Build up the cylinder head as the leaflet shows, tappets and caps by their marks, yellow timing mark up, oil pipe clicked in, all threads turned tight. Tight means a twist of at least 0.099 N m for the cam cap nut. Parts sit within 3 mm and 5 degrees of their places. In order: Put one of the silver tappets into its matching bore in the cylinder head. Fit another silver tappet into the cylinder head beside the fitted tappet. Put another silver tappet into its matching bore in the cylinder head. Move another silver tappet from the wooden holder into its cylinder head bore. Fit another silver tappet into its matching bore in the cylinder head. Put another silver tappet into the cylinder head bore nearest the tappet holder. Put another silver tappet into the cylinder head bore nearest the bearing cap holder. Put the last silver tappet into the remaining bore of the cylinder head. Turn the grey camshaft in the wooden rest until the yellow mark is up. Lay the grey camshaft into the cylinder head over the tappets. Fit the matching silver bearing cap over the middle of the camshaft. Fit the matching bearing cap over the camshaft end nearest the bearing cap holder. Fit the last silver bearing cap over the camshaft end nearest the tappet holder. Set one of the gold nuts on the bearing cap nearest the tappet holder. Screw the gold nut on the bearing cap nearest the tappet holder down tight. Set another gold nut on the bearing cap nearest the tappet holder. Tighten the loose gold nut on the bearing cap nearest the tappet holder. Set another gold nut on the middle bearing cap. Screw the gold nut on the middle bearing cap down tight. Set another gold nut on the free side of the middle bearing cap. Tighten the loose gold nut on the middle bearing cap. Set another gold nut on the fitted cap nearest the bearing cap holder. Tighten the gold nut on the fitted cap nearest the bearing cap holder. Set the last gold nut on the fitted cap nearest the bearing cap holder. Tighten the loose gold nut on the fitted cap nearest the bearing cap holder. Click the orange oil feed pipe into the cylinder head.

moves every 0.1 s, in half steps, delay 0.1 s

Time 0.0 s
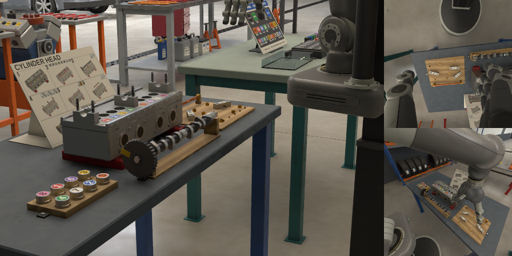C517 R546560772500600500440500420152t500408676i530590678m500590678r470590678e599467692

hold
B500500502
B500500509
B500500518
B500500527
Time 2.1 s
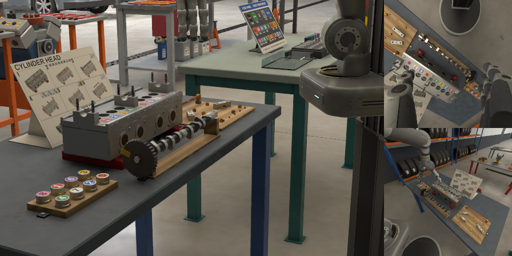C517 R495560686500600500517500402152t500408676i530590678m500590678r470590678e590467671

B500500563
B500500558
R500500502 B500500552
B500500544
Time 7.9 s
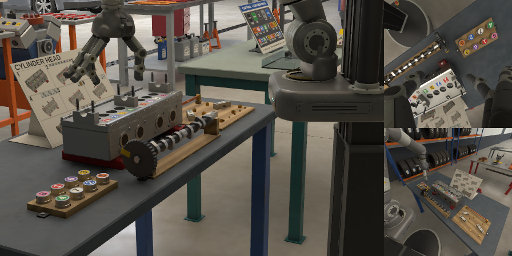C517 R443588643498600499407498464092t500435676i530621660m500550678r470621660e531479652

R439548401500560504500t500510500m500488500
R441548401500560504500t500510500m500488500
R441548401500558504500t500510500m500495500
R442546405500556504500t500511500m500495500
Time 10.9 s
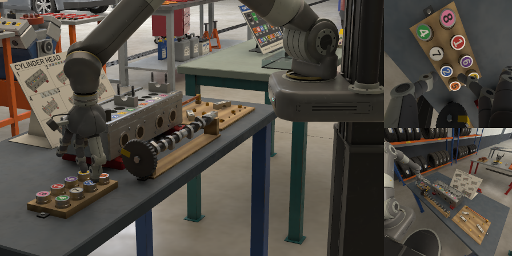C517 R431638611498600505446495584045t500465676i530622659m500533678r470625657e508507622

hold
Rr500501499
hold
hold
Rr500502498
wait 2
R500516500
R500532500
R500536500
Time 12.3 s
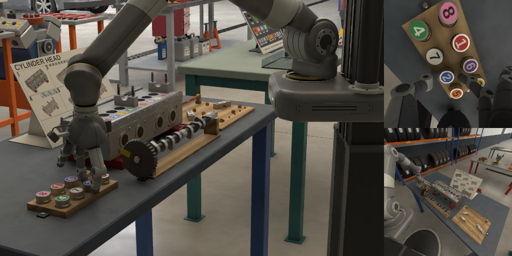C517 R431646611498600505446495584045t500465676i530622659m500533678r470623659e505511621

hold
Rt500508500i500503497m500491500r500502498
Rt500504499i500502498m500494498
Rt500516495i500499500m500476492r500499501
Rt500505500i500503497m500495500r500502498
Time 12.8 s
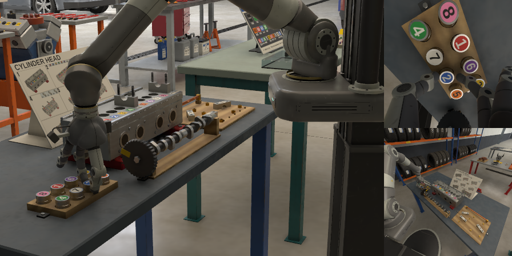C517 R431646611498600505446495584036t500469676i530622660m500528678r470622659e505511621

Rt500502500m500498500
Rt500516495i500503497m500477492r500500499
Rt500530487i500499501m500457477r500496503
Rt500536483i500494504m500450470r500493505
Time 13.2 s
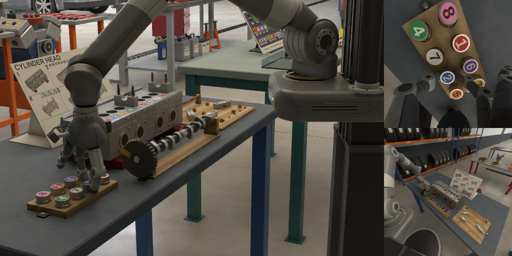C517 R431645611498600505446495584030t500471675i530620661m500524677r470621660e505511621

R502486502i500494505r500494505
R502464502t500536483i500493505m500450469r500496503
R501438512i500492505r500498501
R498416532t500535484r500498501
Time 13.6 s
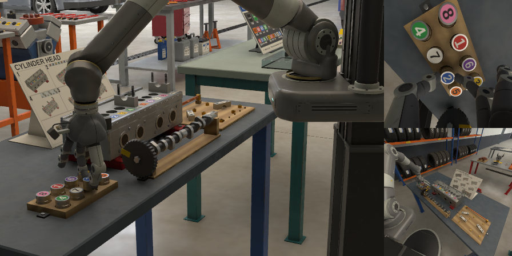C517 R431642611497600505446495584027t500473674i530613667m500523677r470611668e507509622

R499404548i500494504r500498501
R500400556i500493504r500495503
R499396560500500500500
R499398560i500497502r500495503
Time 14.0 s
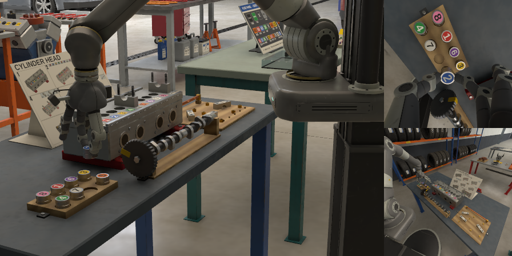C517 R431622620497600504446495584027t500473675i530605672m500523677r470608670e514497628

R501404566i500497501r500496502
R499414578
R498436592
R498460606i500497501r500497501
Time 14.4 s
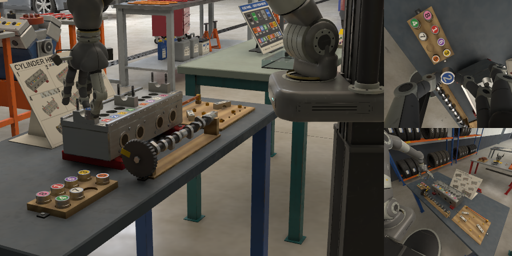C517 R431600635497600504446495584027t500473675i530599675m500523677r470602673e521488637

R499478615i500496502
R499484617m500449469r500496501
R500504613r500496502
R499538602
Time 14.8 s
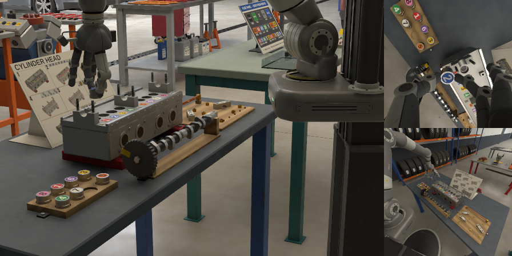C517 R430594660497600504446495584027t500473675i530596676m500523677r470598675e522485647

R500562591
R499568580
R499560562
R500546534
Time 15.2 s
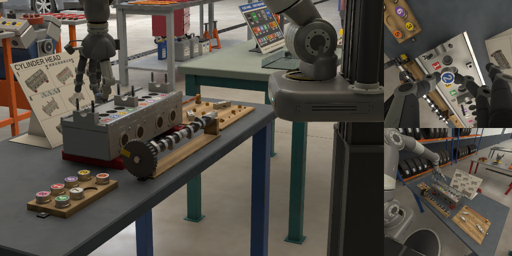C517 R430605681498600504446495584027t500473675i530595677m500523677r470595676e516489655

R500530514
hold
hold
hold
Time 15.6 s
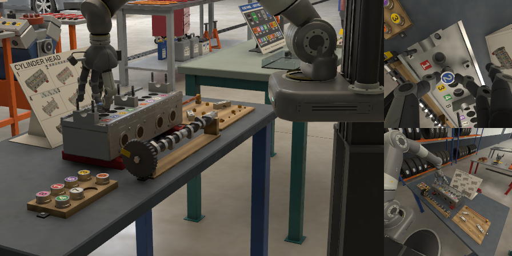C517 R430613686497600504446495584027t500473675i530595677m500523677r470595676e512492657

hold
hold
R502506500
R502510498
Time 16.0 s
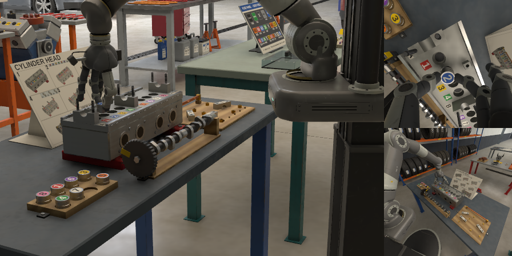C517 R430612686497600504446495584027t500473675i530595677m500523677r470595676e513492657

R502512498
R500510500
R500510500
R500510500
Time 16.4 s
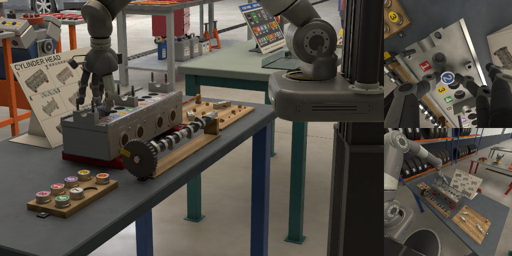C517 R431615686497600504446495584027t500473675i530595677m500523677r470595676e512493657

R500508500
hold
hold
hold
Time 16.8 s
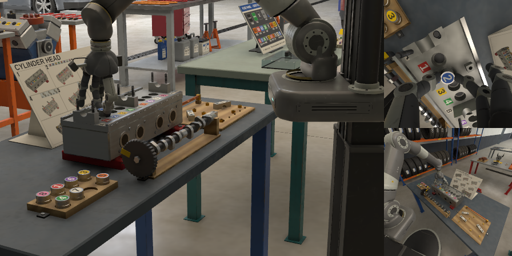C517 R431617686497600504446495584027t500473675i530595677m500523677r470595676e511493657

Rt500527489m500459479
Rt500509497m500485495
Rt500499500m500501500
Rt500498500m500502500
Rt500497500m500502500
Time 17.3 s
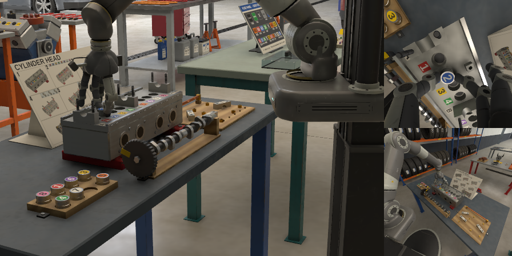C517 R431617686497600504446495584030t500472675i530595677m500525677r470595676e511493657

Rt500496500m500503500
Rt500494500i500515492m500506500r500514492
Rt500496501i500520488r500522487
Ri500521487m500504501r500523486
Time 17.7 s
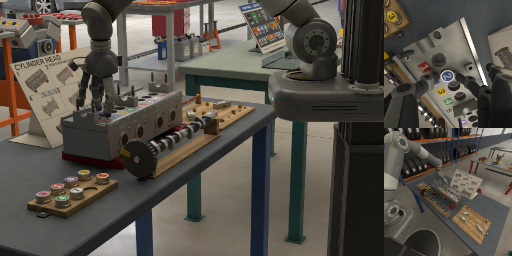C517 R430617686497600504446495584038t500468675i530597675m500529677r470597675e511493657

Ri500516489r500516489
Ri500511491r500509492
R500498500t500499500i500507494
Rr500504496
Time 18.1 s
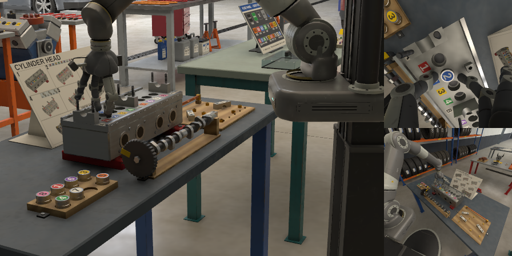C517 R430616686497600504446495584044t500465676i530620661m500533678r470621661e511493657

R500498500i500503498r500503497
R502494500r500503497
R500476496
R499456488r500506495
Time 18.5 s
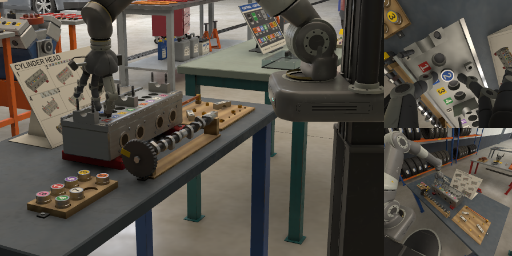C517 R431616686497600504446495584045t500465676i530625657m500533678r470619662e512493657

R496440461i500501499r500507494
R491438433
R488444408
R487456398i500502498
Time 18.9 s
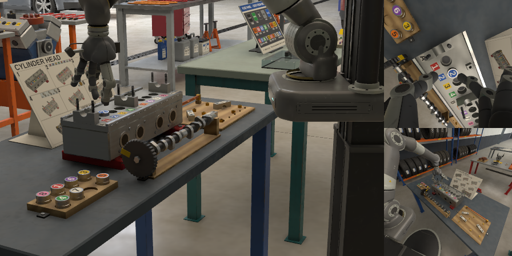C517 R430604677497600504446495584045t500465676i530623658m500533678r470623659e517489653

R488472392
R486492388r500501499
R484510388
R488530392
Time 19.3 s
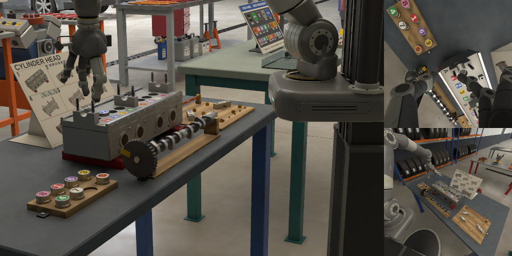C517 R427597653497600504446495584045t500465676i530623659m500533678r470624658e519488644

R490556410
R491582433r500502498
R494600459
R498606480
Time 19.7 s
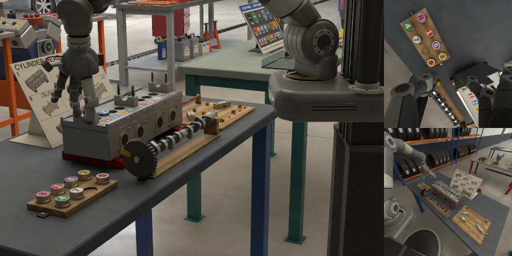C517 R424609633498600505446495584045t500464676i530623659m500533678r470623658e514495635

R499600492
R498590496
R500570500
R502546502
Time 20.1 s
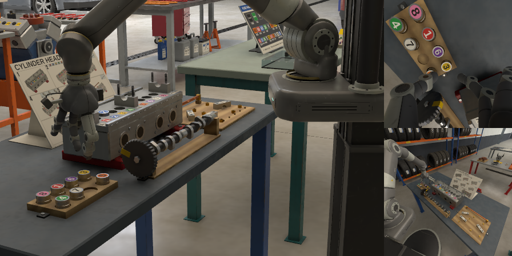C517 R424632629498600505446495584045t500464676i530623659m500533678r470623659e506505631

R502520502
hold
R500500500
hold
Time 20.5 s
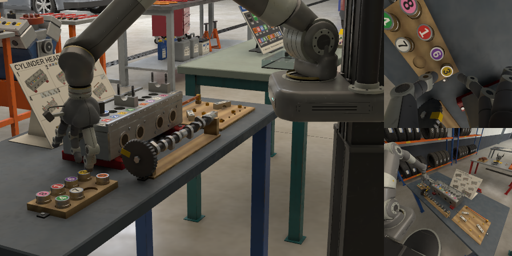C517 R424638630497600504446495584045t500464676i530623659m500533678r470623659e504508631

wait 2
R500516502
R500532502
R498536500
R498528500
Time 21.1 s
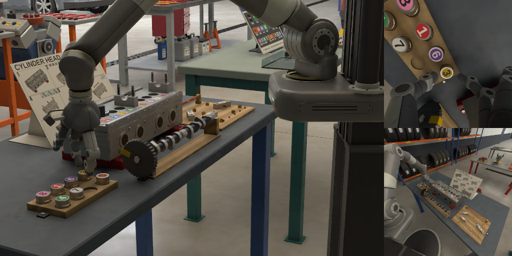C517 R424642630497600504446495584045t500464676i530623659m500533678r470623659e501511631

R500518500
hold
hold
hold
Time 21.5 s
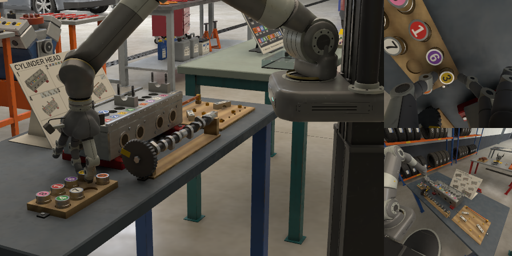C517 R424646630497600504446495584045t500464676i530623659m500533678r470623659e500512631

Rt500508500i500502498m500491500r500502498
Rt500503500m500494499
Rt500515496i500499501m500477492r500499501
Rt500505500i500502498m500495500r500502498
Rt500502500m500499500
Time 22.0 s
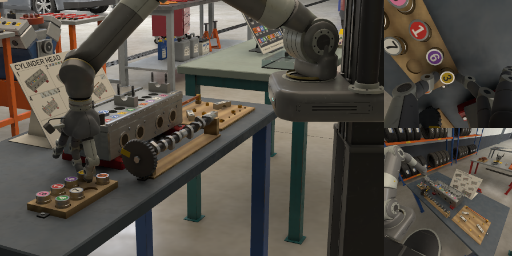C517 R424646630497600504446495584032t500469675i530622660m500524677r470622660e501512631

Rt500515495i500501499m500478492r500500499
Rt500529488i500497503m500457478r500497503
Rt500536483i500493505m500449469r500494505
R500488500i500492506m500451470r500493505
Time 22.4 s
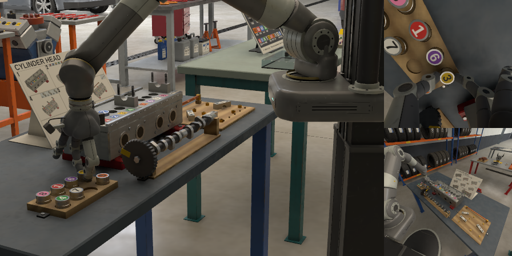C517 R424646630497600504446495584028t500471675i530620661m500523677r470619662e501512631

R500466500t500536483i500492506m500450469r500493505
R502446500i500492505r500494504
R502434500i500492505r500493505
R500426502i500493504r500493505
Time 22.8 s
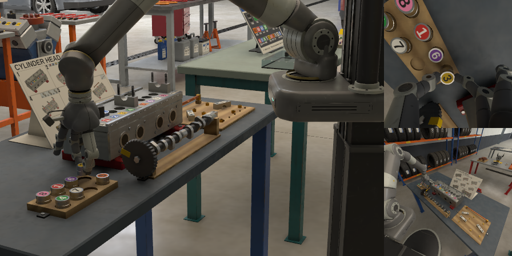C517 R424639630497600504446495584027t500472675i530611668m500523677r470611668e503508631

R500420504i500492504
R501412506i500493504r500500499
R501402510i500494503
R504398521i500494503
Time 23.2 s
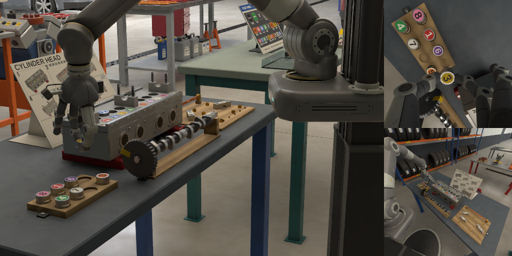C517 R424621630497600504446495584027t500472675i530601673m500523677r470605672e510500633

R508398539
R511412566
R516436592
R518456607
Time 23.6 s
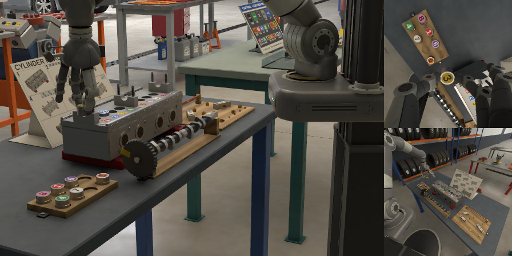C517 R425599639496600504446494584027t500472675i530596676m500523677r470602674e518490638

R520466613
R520484611
R520512609
R518536609
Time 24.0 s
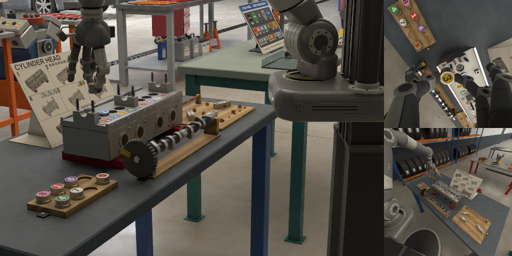C517 R430592664497600504446495584027t500472675i530596676m500523677r470602674e522485648

R518548607
R517552599
R517558584
R512556558
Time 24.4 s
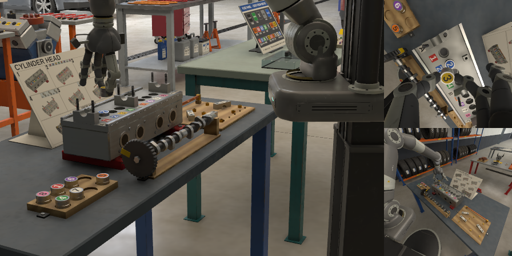C517 R434603690497600504446495584027t500472675i530596676m500523677r470602674e518488659

R505548527
R501532506
hold
R500502502
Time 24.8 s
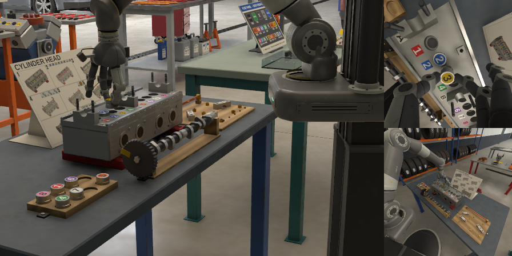C517 R435612695497600504446495584027t500472675i530596676m500523677r470602674e515490661

hold
R500498500
hold
hold
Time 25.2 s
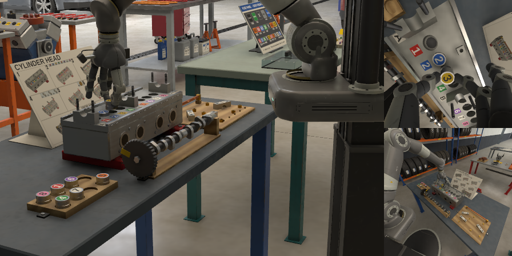C517 R435613695497600504446495584027t500472675i530596676m500523677r470602674e514490661

hold
R500506500
R500510500
R500512500
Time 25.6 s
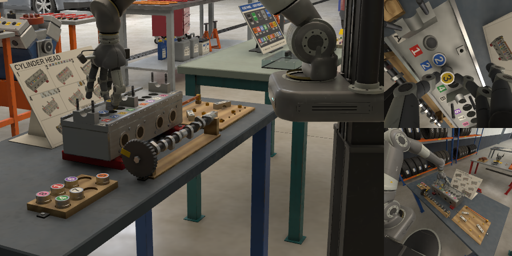C517 R435613695497600504446495584027t500472675i530596676m500523677r470602674e514491661

R500512500
R500512500
R500510500
R500506500
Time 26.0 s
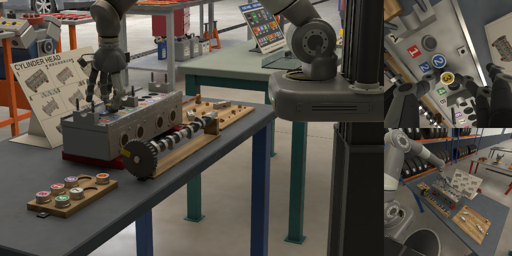C517 R435616695497600504446495584027t500472675i530596676m500523676r470602674e513492661

hold
hold
hold
Rt500519494m500471488r500503498
Rt500499500m500499500r500501500
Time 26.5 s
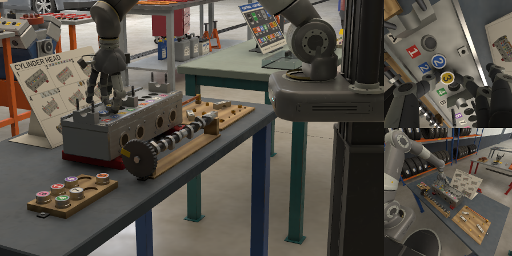C517 R435617695497600504446495584027t500472675i530596676m500523677r470602674e513492661

Rt500498500m500501500
Rt500498500m500502500
Rt500497500m500503500
Rt500495500i500508496m500506500r500507496
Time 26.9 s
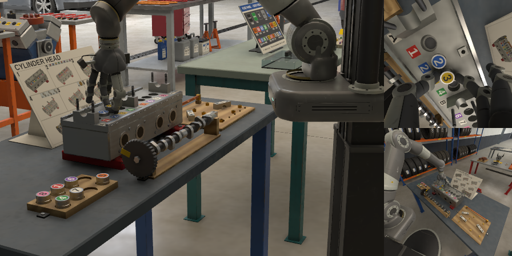C517 R435617695497600504446495584033t500469675i530596676m500526677r470602674e513492661

Rt500494500i500517491m500507500r500513491
Rt500497500i500520487r500511492
Rt500499501i500519487r500510493
Ri500511491m500501501r500511491
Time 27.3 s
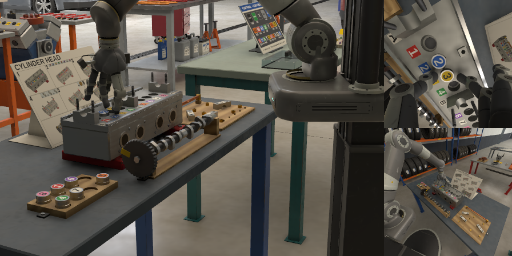C517 R435616695497600504446495584044t500465675i530611668m500532677r470612667e513492661

Ri500510491r500510492
R500498500i500505496r500507494
Ri500505496
R500498500i500503497r500501499
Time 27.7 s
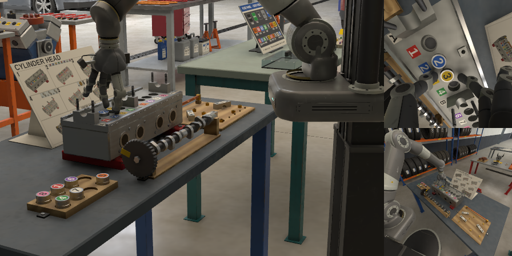C517 R435616695497600504446495584045t500465676i530619662m500533678r470623658e513492661

R500486498i500504496r500501499
R501464492500498500500r500502498
R502450466500492500500
R502452428500486500500
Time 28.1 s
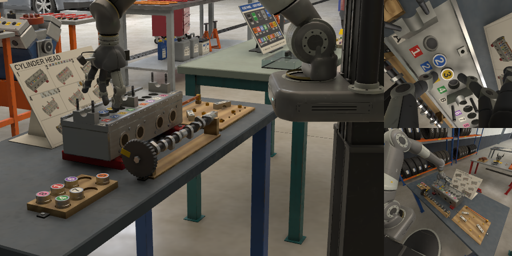C517 R435611694497600504445495583045t500465676i530624658m500533678r470623659e516489660

R501458398500480500500
R503458386500476500500
R505458386500476498500r500503497
R505464386500476498500
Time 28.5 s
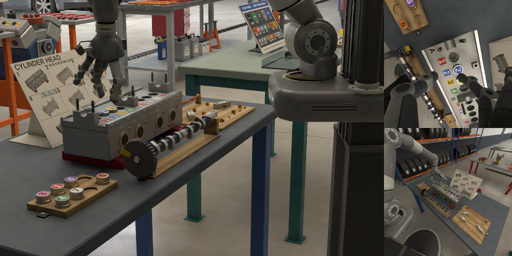C517 R436602674496600504434494575045t500465676i530624657m500533678r470623659e523484654

R503480384500476500500
R503502382498476498500
R504534394498478498500
R501572418500482500500
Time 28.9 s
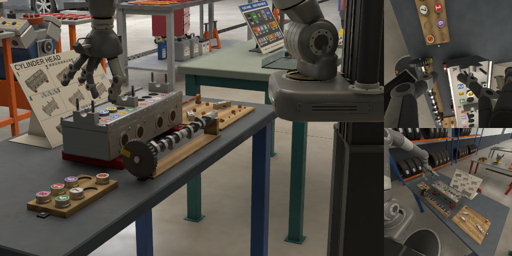C517 R437598648496600503421495561045t500465676i530624657m500533678r470622659e527482646

R501598438500488500500
R502610446498490500500
R501608452498490502500
R501602454498490502500
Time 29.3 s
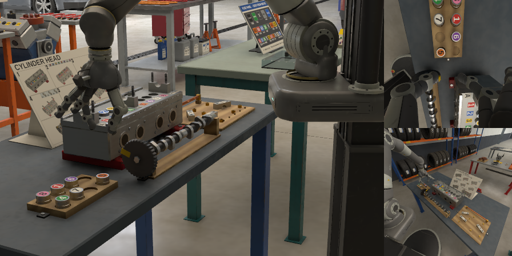C517 R437618632497600503415495552045t500465676i530624657m500533678r470622659e518490639

R502584462500492502500
R501560476500496502500
R500534486
R500512496498498502500
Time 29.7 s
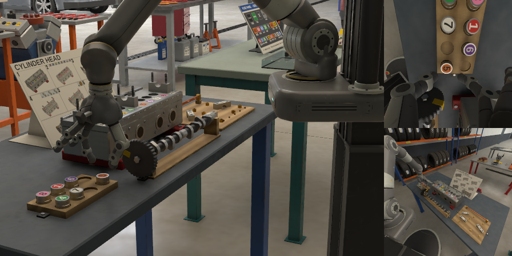C517 R437636624496600503412495547045t500465676i530624657m500533678r470622659e511499633

hold
R500498502500500500500
hold
hold
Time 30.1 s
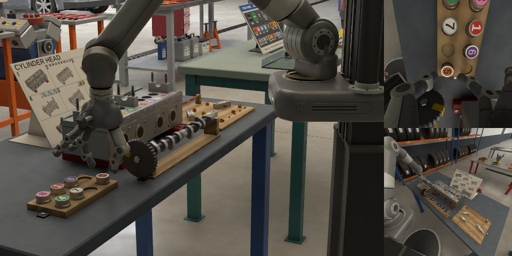C517 R438638623496600502411495546045t500465676i530624657m500533678r470622659e510499633

hold
R500516500
R498532500
R498536502
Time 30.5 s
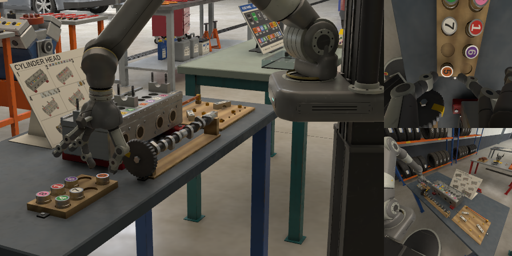C517 R437640623496600502411495546045t500465676i530624657m500533678r470622659e508501633

R500530502
R500516502
hold
R500500500
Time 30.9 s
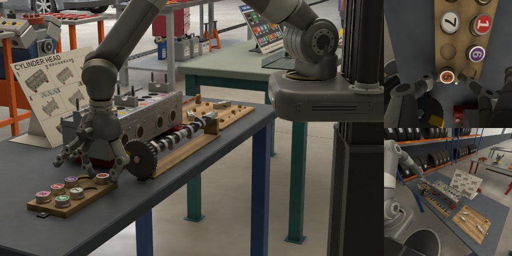C517 R437646623496600502411495546045t500465676i530624657m500533678r470622659e506504632

hold
Rt500505500m500495500r500502498
Rt500511500m500494500
Rt500505500
Rt500506500m500494500r500503497
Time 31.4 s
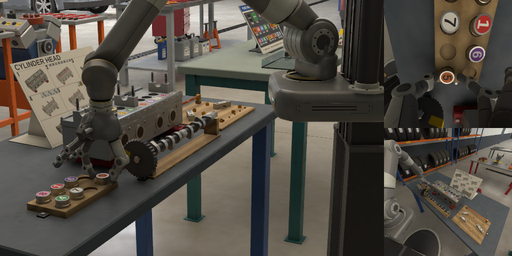C517 R437646623496600502411495546038t500468676i530624657m500530678r470622660e506504632

Rt500501499m500498499
Rt500515495i500497503m500478492r500501499
Rt500528488i500493506m500459480r500498502
Rt500537482i500493506m500448469r500494505
